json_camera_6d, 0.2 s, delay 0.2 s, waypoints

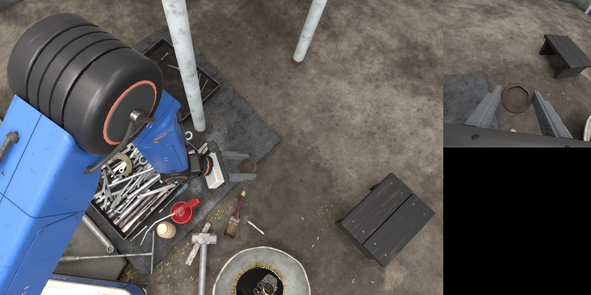R 86 63 975, 78 6 62, 29 85 -45, 62. Camera 1167, -1 -32 -95
{"arm": {"position": [0.086, 0.063, 0.975], "rotation": [0.553, -0.526, -0.646, 0.285, 0.848, -0.447], "gripper": 0.062}}

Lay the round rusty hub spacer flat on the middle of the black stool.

{"arm": {"position": [0.184, 0.093, 0.956], "rotation": [0.566, -0.455, -0.687, 0.195, 0.884, -0.425], "gripper": 0.052}}
